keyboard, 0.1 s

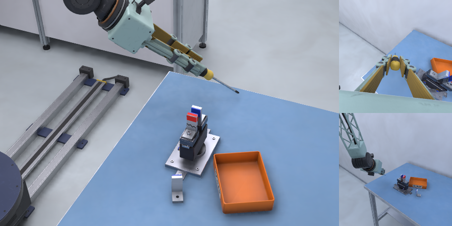R 53 750 1068, 76 64 9, 13 0 -99, 30. Camera 881, -1 65 76, 100 1 0

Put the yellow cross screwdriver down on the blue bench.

> x30
